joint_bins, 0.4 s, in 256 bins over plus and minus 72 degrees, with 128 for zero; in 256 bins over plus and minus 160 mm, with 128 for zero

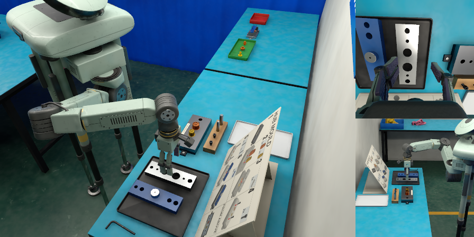R joints 65 110 -77 119 -66 91 31, 625 -8 870, 0 1 -100, -43 90 1, 78. Torso joints 544. Base. Camera 1137 -389 1620, -59 48 -65, 66 75 -4

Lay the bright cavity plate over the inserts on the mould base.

129 126 125 127 125 127 126 166 128 128 128 128
